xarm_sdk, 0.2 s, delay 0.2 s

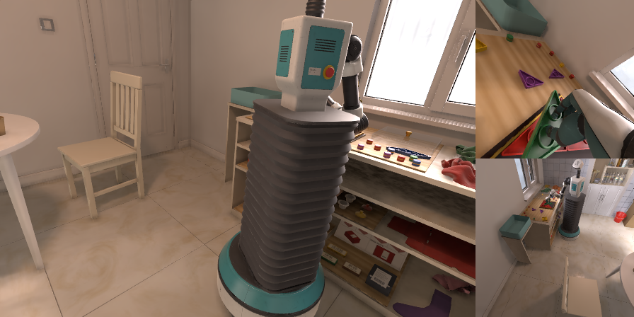R 357 -361 921, 1 -1 -100, 75 -67 2, 6, tips 15 32 125, 15 61 126, 7 45 64, -10 42 57, -22 41 52. Base. Camera -852 569 1215, 85 -33 -40, -33 -94 7
arm.set_servo_cartesian([357.2, -361.2, 921.2, 179.0, 0.1, 48.2])
arm.set_gripper_position(53)
arm.move_thumb(15.3, 32.0, 124.5)
arm.move_index(15.3, 61.3, 125.6)
arm.move_middle(6.7, 44.8, 64.3)
arm.move_ring(-10.3, 42.1, 57.4)
arm.move_little(-21.8, 41.2, 52.2)
base.move(0.0, 0.0, 0.0)

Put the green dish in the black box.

arm.set_servo_cartesian([357.7, -359.2, 922.1, 179.0, 0.2, 48.2])
arm.set_gripper_position(0)
arm.move_thumb(16.0, 40.1, 122.5)
arm.move_index(16.6, 54.0, 123.6)
arm.move_middle(6.6, 44.7, 64.6)
arm.move_ring(-10.5, 41.5, 58.0)
arm.move_little(-21.4, 40.8, 52.8)
base.move(27.4, 28.0, -7.5)
